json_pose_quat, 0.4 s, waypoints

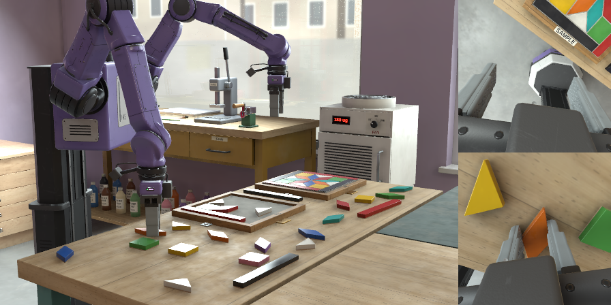R 338 -403 15, 0 0 -100, 26 -97 0, 33. L 529 294 224, 0 0 -100, 0 -100 0, 94. Base. Camera 832 -1747 445, -22 96 -17, 98 22 -1
{"right": {"position": [0.338, -0.403, 0.015], "rotation": [0.000, 0.992, 0.129, -0.002], "gripper": 0.033}, "left": {"position": [0.529, 0.294, 0.224], "rotation": [0.000, 1.000, 0.000, 0.000], "gripper": 0.094}, "base": [0.000, 0.000, 0.000]}

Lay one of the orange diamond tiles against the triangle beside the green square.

{"right": {"position": [0.338, -0.403, 0.024], "rotation": [0.001, 0.992, 0.129, -0.001], "gripper": 0.028}, "left": {"position": [0.530, 0.294, 0.224]}}
